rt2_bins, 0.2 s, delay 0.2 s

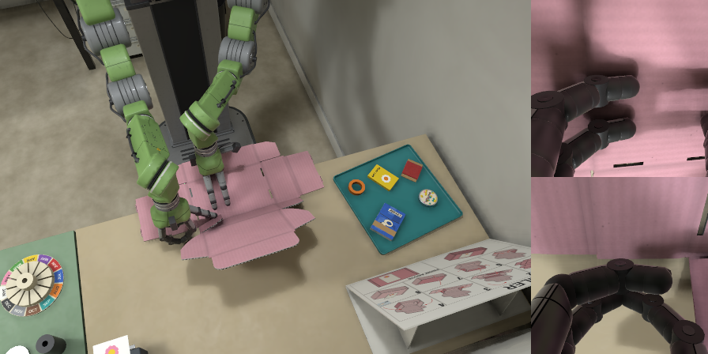R 601 -155 802, 17 -3 -99, -1 100 -4, 65, tips 18 22 112, 18 103 129, -18 7 144, -18 -4 144. L 467 -27 783, 14 0 -99, 99 1 14, 56, tips 19 77 145, 18 6 135, -18 6 135, -18 78 145. Base. Camera 1039 -62 1826, -46 15 -88, 30 95 1

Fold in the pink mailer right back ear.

0 122 104 138 128 128 128 120 128 128 128 128 129 126 128 128 128 128 128 128 128 128 133 128 128 128 150 128 129 128 128 126 129 128 126 130 128 127 128 128 128 128
